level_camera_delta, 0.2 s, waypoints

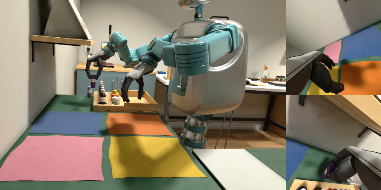R -235 177 1083, -4 98 -18, -98 0 21, 18, tips 15 28 124, 21 61 126, 4 60 125. L -20 201 820, 0 100 0, 67 0 74, 60, tips 15 -10 124, 21 -85 125, 4 -84 125. Base. Camera 1131, 2 22 97, 100 -9 0

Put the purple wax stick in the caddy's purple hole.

R515478538500500499485t501508498i500494498m500498499 L500500500500500500501t500500500i500500500m500500500
